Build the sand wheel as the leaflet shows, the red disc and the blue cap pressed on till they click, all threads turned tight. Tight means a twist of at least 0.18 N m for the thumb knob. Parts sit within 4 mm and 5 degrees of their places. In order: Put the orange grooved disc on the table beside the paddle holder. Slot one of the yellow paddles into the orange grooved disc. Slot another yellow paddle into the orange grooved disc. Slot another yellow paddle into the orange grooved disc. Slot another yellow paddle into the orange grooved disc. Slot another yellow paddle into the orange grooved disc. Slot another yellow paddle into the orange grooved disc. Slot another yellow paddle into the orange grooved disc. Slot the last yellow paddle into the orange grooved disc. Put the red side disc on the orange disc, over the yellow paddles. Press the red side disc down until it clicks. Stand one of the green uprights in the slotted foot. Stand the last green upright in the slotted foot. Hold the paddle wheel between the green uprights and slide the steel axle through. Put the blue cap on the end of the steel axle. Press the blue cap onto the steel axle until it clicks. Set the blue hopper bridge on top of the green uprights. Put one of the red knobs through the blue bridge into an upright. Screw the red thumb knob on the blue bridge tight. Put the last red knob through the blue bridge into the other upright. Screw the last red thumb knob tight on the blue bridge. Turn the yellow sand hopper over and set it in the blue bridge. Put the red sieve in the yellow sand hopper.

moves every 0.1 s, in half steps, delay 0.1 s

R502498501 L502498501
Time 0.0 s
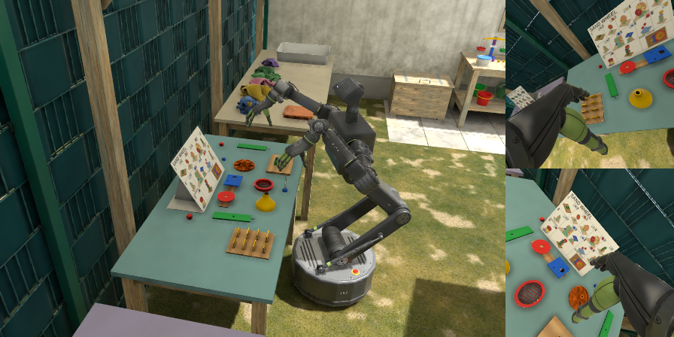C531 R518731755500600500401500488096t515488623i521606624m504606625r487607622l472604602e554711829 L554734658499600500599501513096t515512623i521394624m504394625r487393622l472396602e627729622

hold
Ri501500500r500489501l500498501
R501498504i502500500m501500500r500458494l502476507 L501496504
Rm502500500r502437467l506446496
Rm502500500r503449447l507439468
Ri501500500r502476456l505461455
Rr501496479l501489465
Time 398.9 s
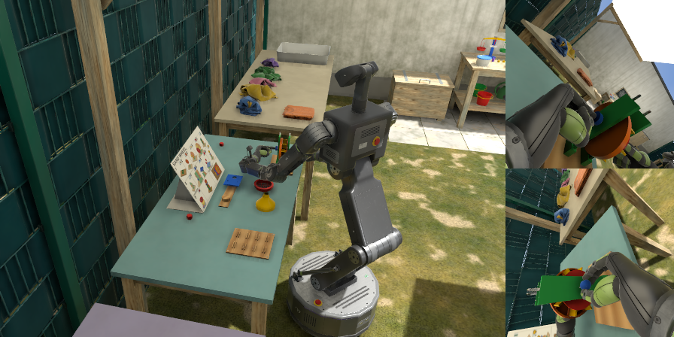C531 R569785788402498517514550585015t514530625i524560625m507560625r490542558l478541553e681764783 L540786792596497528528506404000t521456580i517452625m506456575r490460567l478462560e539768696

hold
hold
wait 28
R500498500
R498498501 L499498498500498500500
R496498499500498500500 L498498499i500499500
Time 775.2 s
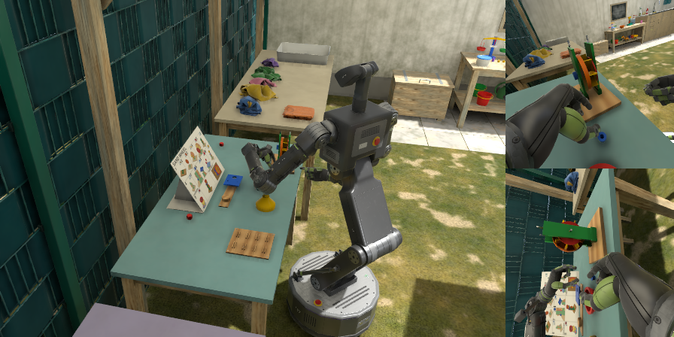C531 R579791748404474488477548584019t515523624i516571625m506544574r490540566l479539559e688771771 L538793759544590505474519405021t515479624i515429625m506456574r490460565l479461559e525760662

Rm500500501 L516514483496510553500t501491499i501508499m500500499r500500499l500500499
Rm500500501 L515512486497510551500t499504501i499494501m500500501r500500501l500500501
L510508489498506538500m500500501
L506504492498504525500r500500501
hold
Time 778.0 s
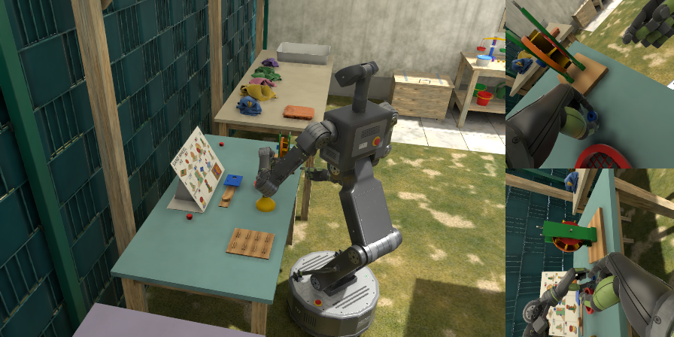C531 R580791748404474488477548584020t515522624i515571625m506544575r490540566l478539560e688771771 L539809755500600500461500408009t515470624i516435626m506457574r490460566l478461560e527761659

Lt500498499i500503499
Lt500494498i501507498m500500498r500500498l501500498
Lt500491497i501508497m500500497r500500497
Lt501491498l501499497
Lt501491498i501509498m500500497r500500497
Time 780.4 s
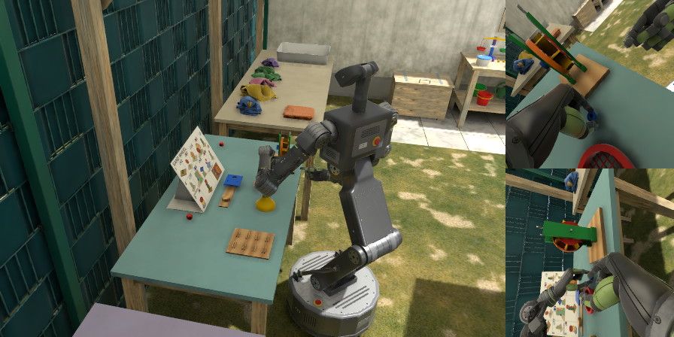C531 R579791748404474488477548584020t515522624i515571625m506544575r490540566l478539560e688771771 L539806755500600500461500408007t515469624i515438626m506455562r489458556l478458551e526760659

L502442493505506486500
R502498499 L503450489510510475500
L505464486515514463500
L504476482517516456500
L504482482520518451500
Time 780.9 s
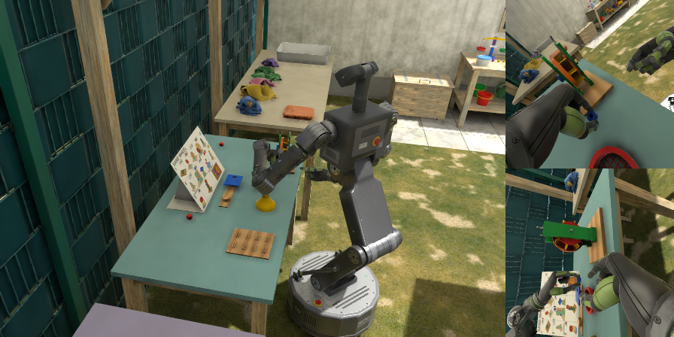C531 R580791748404474488477548584020t515522624i515571625m506544575r490540566l478539560e688771771 L540793753518598507456514411007t515469624i515438626m506455562r489458556l478458551e523756655

L504484482521518449500
L504482484521518447500
L506484484521520447500
L506486484521520449500
L506486484520518449500
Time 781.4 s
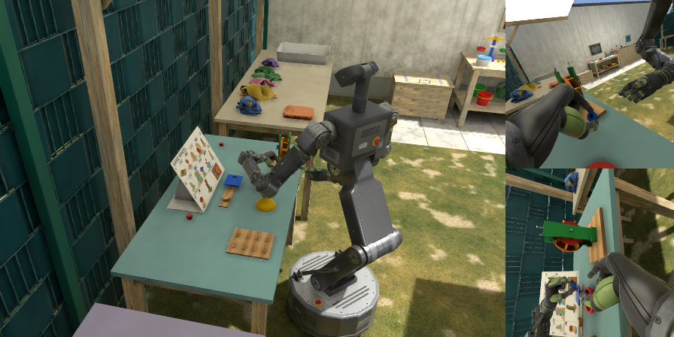C531 R579791748404474488477548584020t515522624i515571625m506544575r490540566l478539560e688771771 L543788749563576517458552425007t515469624i515438626m506455562r489458556l478458551e527761656

L506486484520518449500
L508488485520518451500e526528551
L509490487517518456500e524524552
L508492492512514468500
L507494494509510479500
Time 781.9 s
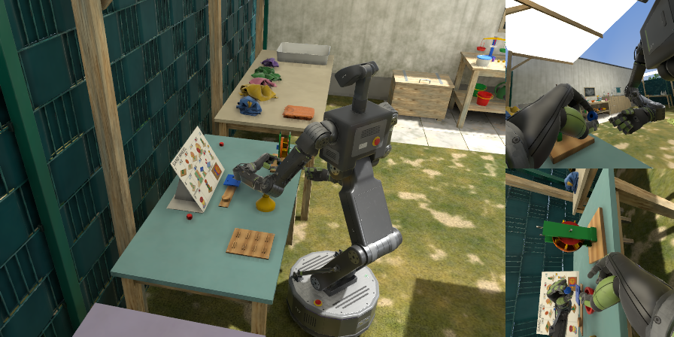C531 R579791748404474488477548584020t515522624i515571625m506544575r490540566l478539560e688771771 L545784745592536515478580444007t515469624i515438626m506455562r489458556l478458551e534768668

hold
hold
hold
R493496498 L502498499500500500500
R481492497
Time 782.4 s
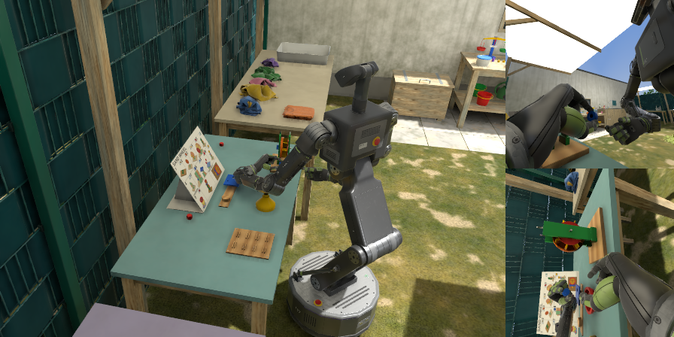C531 R579791748404474488477548584020t515522624i515571625m506544575r490540566l478539560e688771771 L546783744596526512483584448007t515469624i515438626m506455562r489458556l478458551e535769671

R464488495499500502500
R450486493
R442484493501502502500
R438482492e443512488
R440484491e444508490
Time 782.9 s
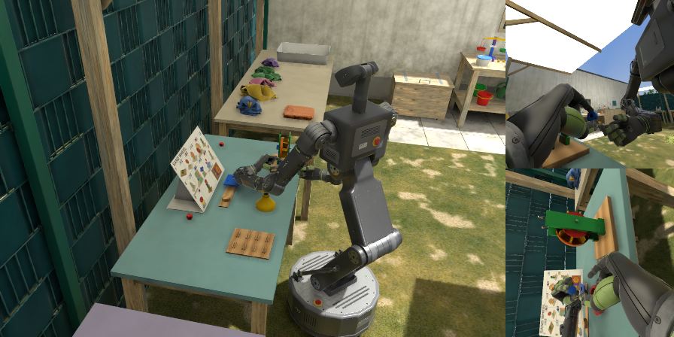C531 R567788747405472489476548584020t515522624i515571625m506544575r490540566l478539560e679774768 L546783744596526512484584448007t515469624i515438626m506455562r489458556l478458551e535769672

R446484492498500501500e449506489
R461488494
R476490496
R491494498
hold
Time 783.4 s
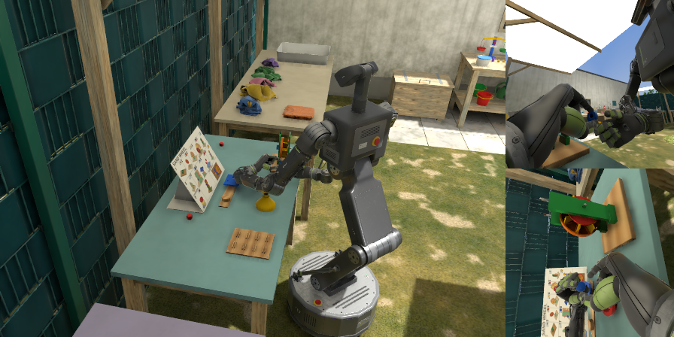C531 R555785745405472489476549584020t515522624i515571625m506544575r490540566l478539560e668775766 L546783744596526512484584448007t515469624i515438626m506455562r489458556l478458551e535769672

hold
R502498499
hold
R496496499
R491494498
R485492498
R481492497
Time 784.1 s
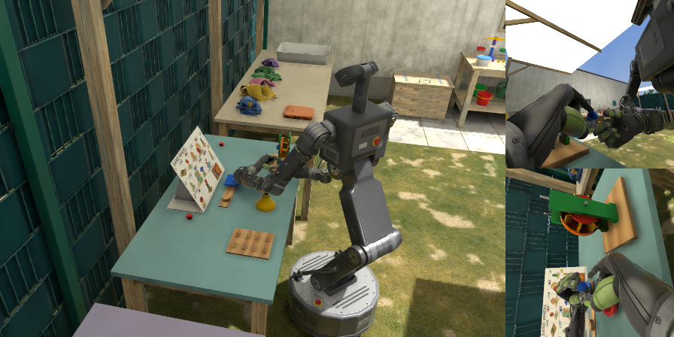C531 R554785745405472489476549584020t515522624i515571625m506544575r490540566l478539560e666775766 L546783744596526512484584448007t515469624i515438626m506455562r489458556l478458551e535769672

R483492498
R487492499
hold
hold
hold
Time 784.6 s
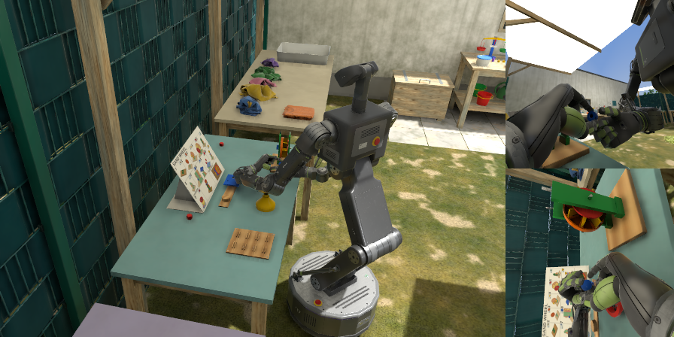C531 R549783745405472489476549584020t515522624i515571625m506544575r490540566l478539560e663776765 L546783744596526512484584448007t515469624i515438626m506455562r489458556l478458551e535769672

Rt500504500i500496500
hold
Rt500504500
Rt500504500i500496500
hold
R502498499t500503500i500496500
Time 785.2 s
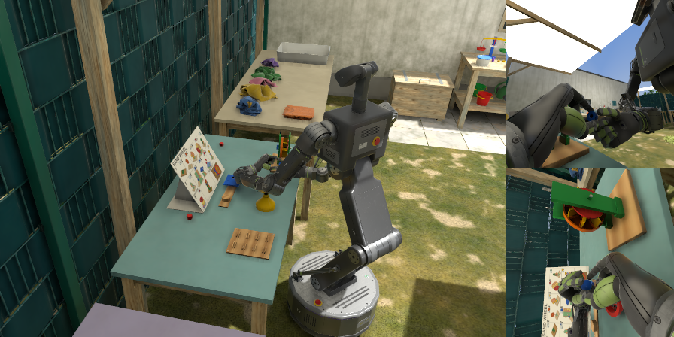C531 R549783745405472489476549584012t515528624i515567625m506543574r490540566l478539560e663776765 L546783744596526512484584448007t515469624i515438626m506455562r489458556l478458551e535769672

Rt500503500i500496500
Rt500503500i500496500
Rt499499500i500496500
Rt500502499i500498499l501500499
Rt500507498i501494498m500500497r500500498l501500498
Rt501509498i501493498r500500497l501500497
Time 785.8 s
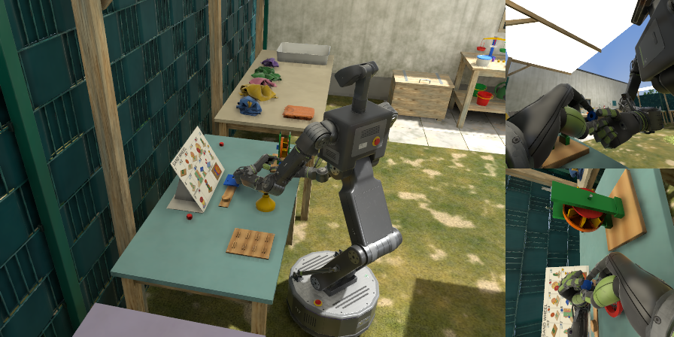C531 R549783745405472489476549584009t515529624i515563625m506543574r490540566l479539560e663776765 L546783744596526512484584448007t515469624i515438626m506455562r489458556l478458551e535769672

Rm500500497r500500497
Rm500500497r500500497l501500497
Ri501493498m500500497r500500497
Rm500500497r500500497l500500498
Rm500500497r500500497l500500498
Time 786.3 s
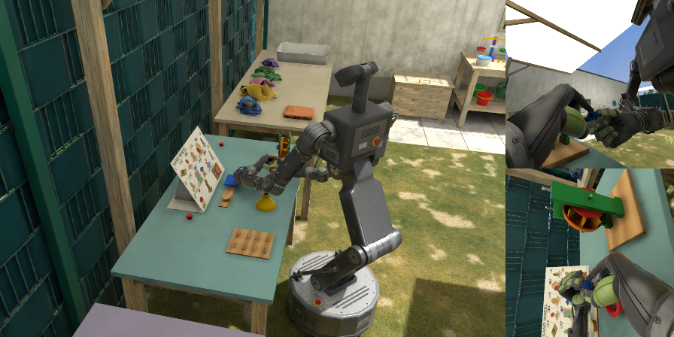C531 R549783745405472489476549584007t515531624i515562625m506544570r490540561l479539556e663776765 L546783744596526512484584448007t515469624i515438626m506455562r489458556l478458551e535769672

hold
Rm500500497r500501497l500501498
hold
Rm500500497l500501498
hold
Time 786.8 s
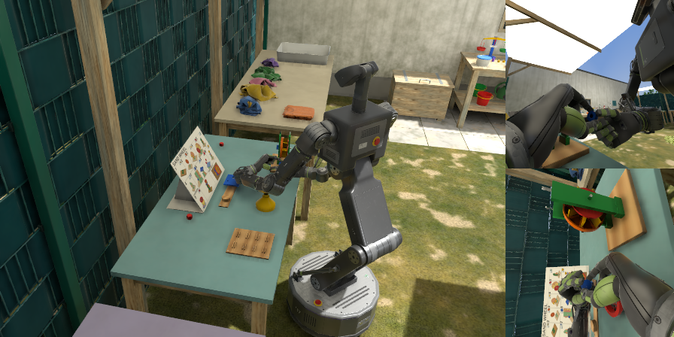C531 R549783745405472489476549584007t515531624i515562625m506544566r490540558l479540553e663776765 L546783744596526512484584448007t515469624i515438626m506455562r489458556l478458551e535769672

Rm500501498r499501499l500501499
R504498499
hold
Rr500502499l500501499 Lt500492498i502510497
hold
hold
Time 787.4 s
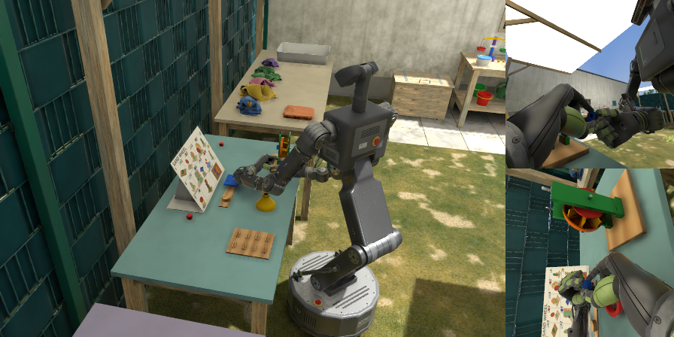C531 R549783745405472489476549584007t515531624i515562625m507545563r490542556l478542551e663776765 L546783744596526512484584448007t515469624i516438626m506455562r489458556l478458551e535769672

Lt500496499i500505499
Lt500499500i499500500
Lt500502500i499498500
Lt500504500i500496500
Lt500509499i500490499m500500502r500501502l500501501
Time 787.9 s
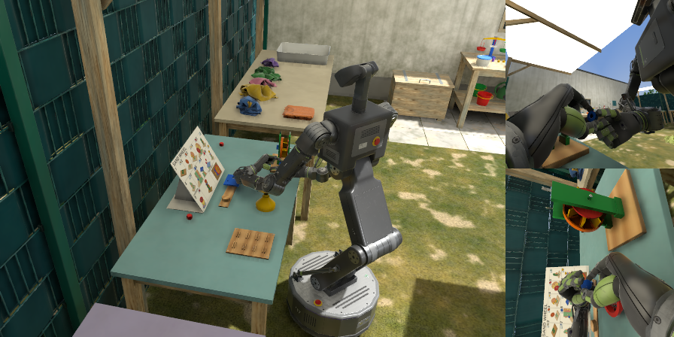C531 R549783745405472489476549584007t515531624i515562625m507545563r490543556l478542550e663776765 L546783744596526512484584448010t515471625i515437626m506455562r489458556l478458551e535769671

Lt500507500i500492500m500501507r501503503l501503503
Lt500504500i500495500m500501506r500502506l500501504
Li500499500m500500506r500501504l501501503
Lt500499500i500501500m500500506r500500503l501501506
Lr500500502
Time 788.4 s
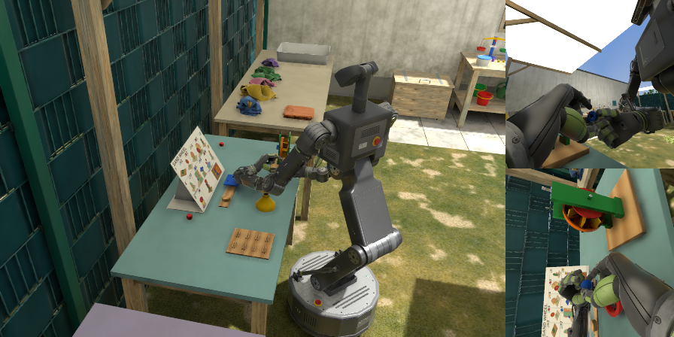C531 R549783745405472489476549584007t515531624i515562625m507545563r490543556l478542550e663776764 L546783744596526512484584448020t515478624i515428626m506456570r490460561l478460555e535769672

L498498499r500500502
L491496498r500500502
L481492497m500500501r500500502
L465488495r500500502
L459486494
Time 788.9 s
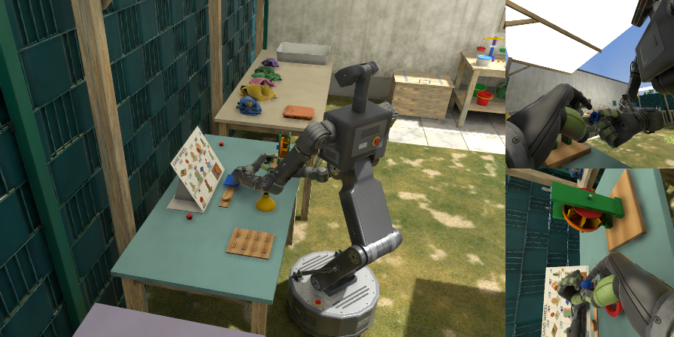C531 R549783745405472489476549584007t515531624i515562625m507545563r490543556l478542550e663776765 L542782744596526512484584448019t515477624i515429626m506456574r490460565l479461559e534768672

L464486495
L476490496
hold
hold
L504498499
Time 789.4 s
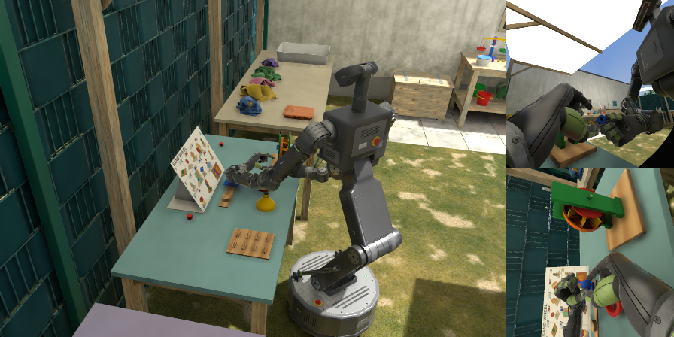C531 R549783745405472489476549584007t515531624i515562625m507545563r490543556l478542550e663776765 L535780743596526512484584448019t515477624i515429626m506456574r490460566l479461559e530765675

hold
Lt504498500i500498500m500500501
Lt529484497i500478499m499498517r500501505l500500501
Lt548464485i502455491m497473545r498491534l500500514
Lt547447469i508440478m495421544r494450554l492479540
Lt520439457i510454476m499401515r492406532l482436537
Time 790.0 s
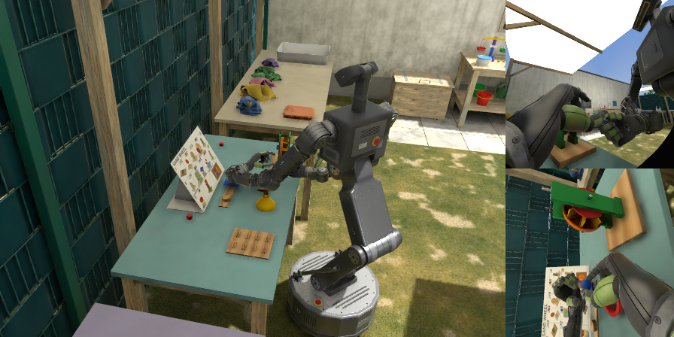C531 R549783745405472489476549584007t515531624i515562625m507545563r490543556l478542550e663776765 L535780743596526512484584448019t554455618i516397622m504445608r490459587l479462568e530765675

Lt492450462i509476484m501418482r492405497l481422513
Lt489473478i505491492r499442477l485440488
Lt493493495i501500501m501489490r501485489l495476486
Lt500508506i494522517m500518512r502504504l497495496
Lt494522514i490555527m499572519r502544520l502521512
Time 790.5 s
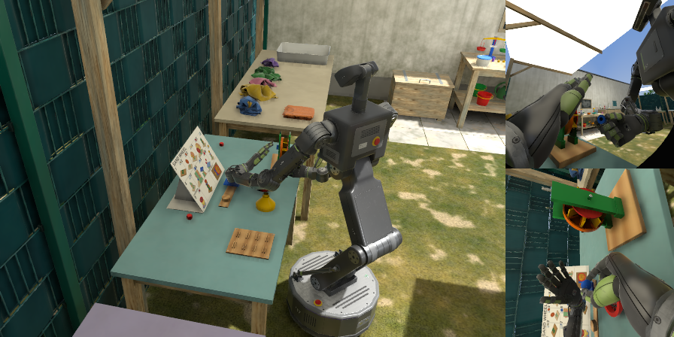C531 R549783745405472489476549584007t515531624i515562625m507545563r490543556l478542550e663776765 L535780743596526512484584448028t561399576i526362603m504349604r483359601l458382590e530765675

Lt482535512i493578520m501601486r505586502l512557511
Lt469543501i498568506m502582457r507588464l519575480
Lt471536493i500541497m503537454r506554447l515555459
Lt480524495i501517496m501507477l510522462
Lt491509497i500505499m500501492r500502486
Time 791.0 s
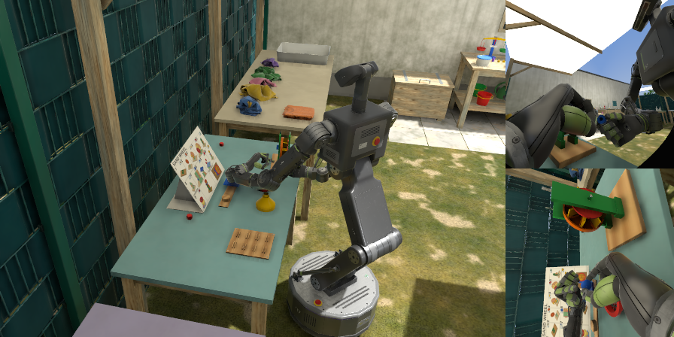C531 R549783745405472489476549584007t515531624i515562625m507545563r490543556l478542550e663776765 L535780743596526512484584448000t529449585i517449626m506456579r490459574l476461570e530765675

Lt496502497l501500495
R509498504499504498500 L503498503496500499500t499501498m500500499
R519498509500510494500 L502500514490498494500t499501498i500501500
R536498519500518485500e520502499 L503502528480494487500t498501498l500500499
R553498529500526477500e530504496 L503502543468490480500
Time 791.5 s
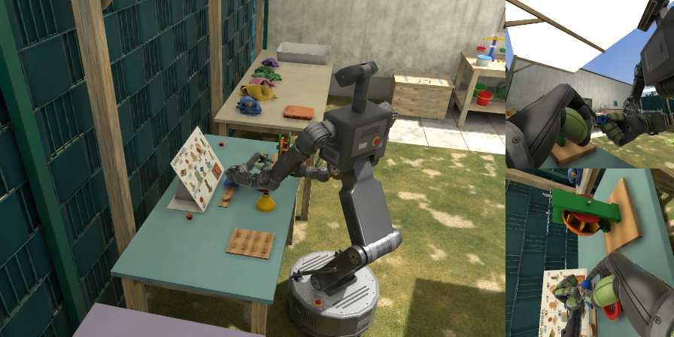C531 R552784746403476494483549585007t515531624i515562625m507545563r490543556l478542550e664776764 L535780745596523512487581443000t523456582i517452625m506456574r490460566l478461560e530765676

R562498539499530473500e533506491 L503504551458486476500
R562500546499530473500e531504492 L503506557454484475500i500499500
R551498551499524480500e525500502 L503506559453486473500
R536498557499516488500e523492515 L501506560453486471500
R525498562500510494500e522486527 L502506562454486475500
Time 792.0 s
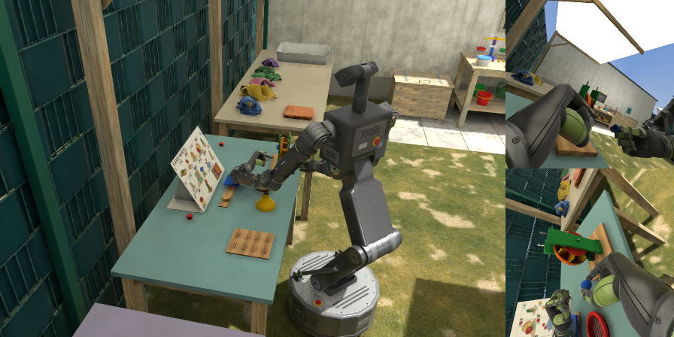C531 R566785759402498518514551585007t515531624i515562625m507545563r490543556l478542550e673777763 L535782760598506518512552416000t521456580i518455624m506456574r490460566l477461560e532767678

R517498564 L502506562459488480500i499498501
R513498565 L500506562467492484500
R513498565 L498506563477496490500
R515496564 L498506563482498494500
R514498560 L497506565483498498500
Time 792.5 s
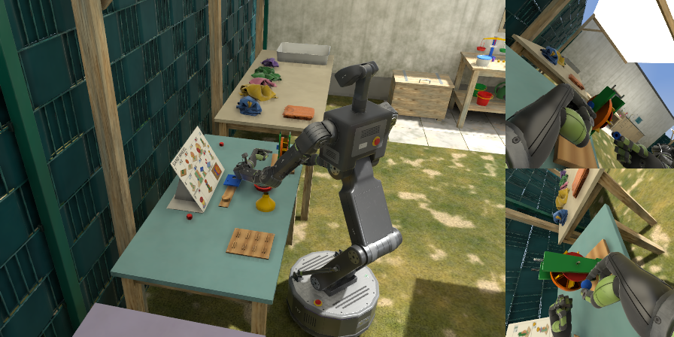C531 R570785777402499521518550585007t515531624i515562625m507545563r490543556l478542550e679772772 L534784778597496525525520405000t521456580i517453624m506456574r490460566l477461560e533766684

R511498549 L498506563485500498500
R509498533 L500504556487502497500
R505498517 L508504544489502499500
R504498507 L514500527492500500500
R502498499 L518500512
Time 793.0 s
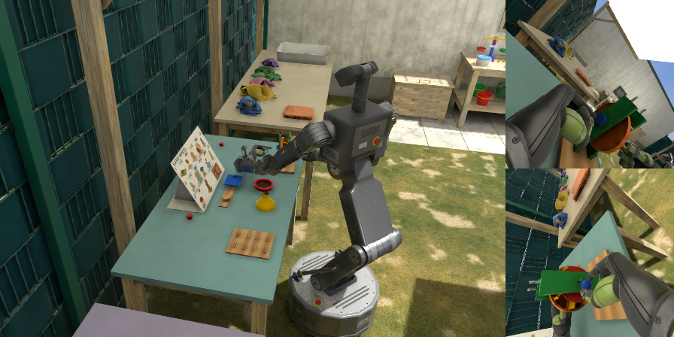C531 R572785787402499521518550585007t515531624i515562625m507545563r490543556l478542550e684768777 L535786793597497524524508403000t521456580i517453624m506456574r490460566l477461560e533760702

L516498500
L512498497
hold
hold
hold
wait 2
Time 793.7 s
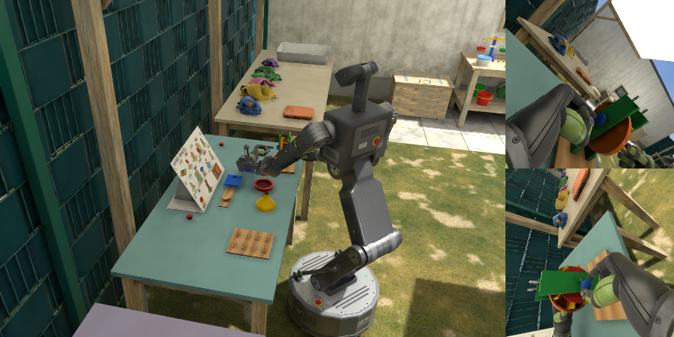C531 R572785787402499521518550585007t515531624i515562625m507545563r490543556l478542550e684768777 L537786793597497524525507403000t521456580i517453624m506456574r490460566l477461560e533761700

R499498498
hold
R501498498
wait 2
R501498502500498500500 L509498502500494500500
R500498506e500490515 L516498504499488498500
R499496511499496498500e498488517 L519500503499488498500
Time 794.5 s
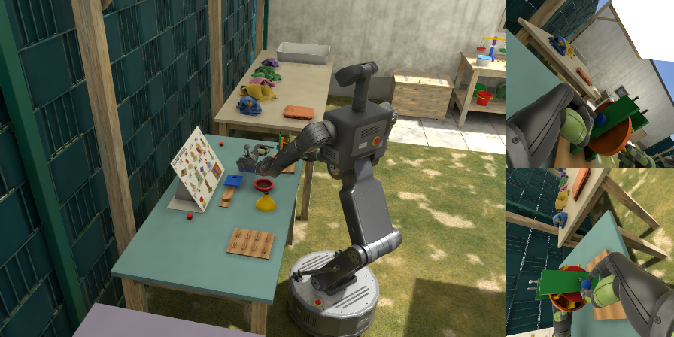C531 R572785787402499520517550585007t515531624i515562625m507545563r490543556l478542550e684768777 L538786794596498526526507404000t521456580i517453624m506456574r490460566l477461560e534762699

R498496515499494498500 L519498501500490500500
R496498518499494498500 L515498500500494500500
R496498518501496498500 L508498500
R497498511499496498500
R500498506499496498500 L504496499
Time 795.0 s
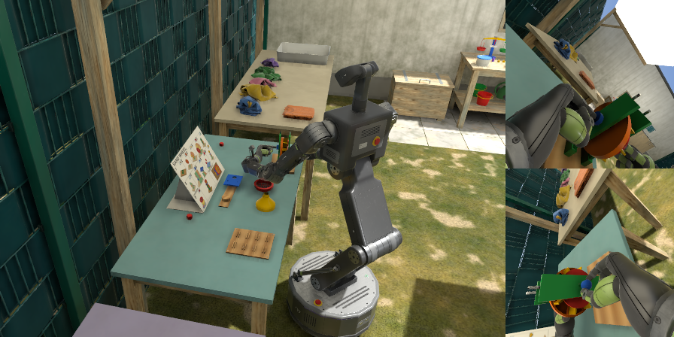C531 R571785791401501516515550585007t515531624i515562625m507545563r490543556l478542550e684765781 L541786795594497533533506406000t521456580i517453624m506456574r490460566l477461560e536766693

hold
R502498499
hold
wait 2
Li500499500
hold
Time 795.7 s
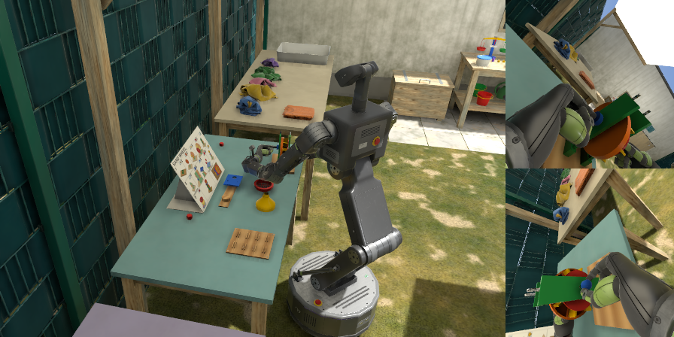C531 R571785792401502515514550585007t515531624i515562625m507545563r490543556l478542550e685764783 L541786795594497533533506406000t521456580i517452624m506456574r490460566l477461560e536766693

Li500501500
Li500497501
Li500498501
Li500499500
hold
Li500502500
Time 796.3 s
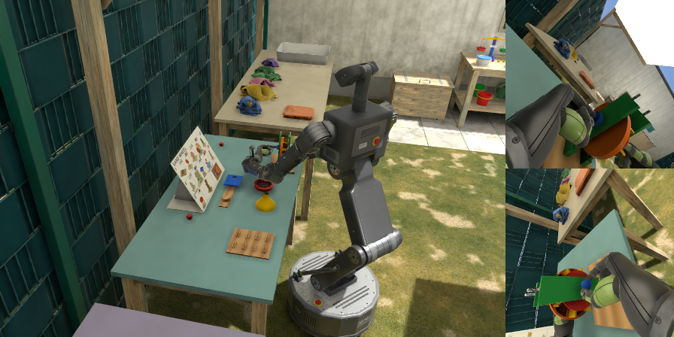C531 R571785792401502515514550585007t515531624i515562625m507545563r490543556l478542550e685764783 L541786795594497533533506406000t521456580i517450625m506456574r490460566l477461560e536766693

Li499497501
Li500499501
Li500502499
hold
Li499500500
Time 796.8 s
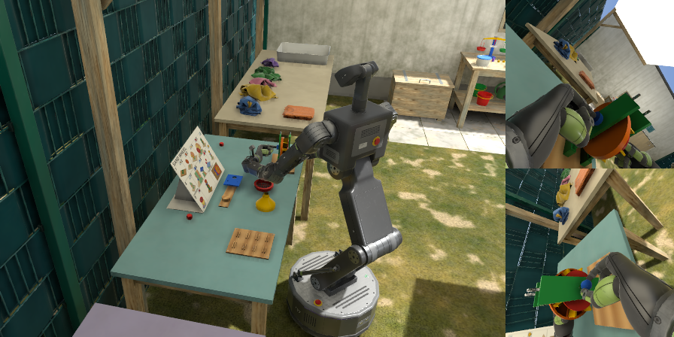C531 R571785792401502515514550585007t515531624i515562625m507545563r490543556l478542550e685764783 L541786795594497533533506406000t521456580i517452624m506456574r490460566l477461560e536766693

Li500501500
Li500499501
Li500502499
hold
hold
hold
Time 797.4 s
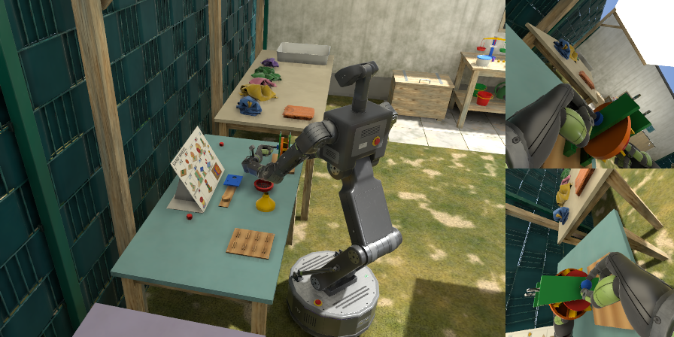C531 R571785792401502515514550585007t515531624i515562625m507545563r490543556l478542550e685764783 L541786795594497533533506406000t521456580i518454624m506456574r490460566l477461560e536766693

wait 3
Li500497501
hold
hold
Li499497501
Li499496501
hold
Li499496501
hold
